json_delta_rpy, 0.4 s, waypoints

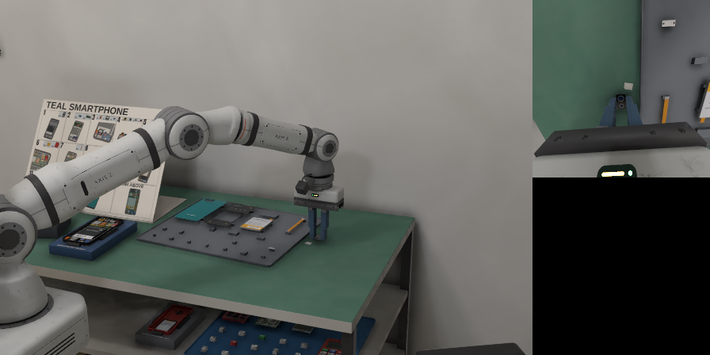R 691 -394 818, 0 0 -100, 2 100 0, 16. Base. Camera -952 -996 1539, 87 39 -31, 41 -91 -1

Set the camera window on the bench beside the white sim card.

{"arm": {"position": {"x": 0.2, "y": 0.0, "z": -5.2}, "rotation": {"roll": 0.3, "pitch": -0.2, "yaw": -0.4}, "grip": 0.13}, "base": {"forward": 0.1, "left": 0.0, "turn_left": 0.0}}
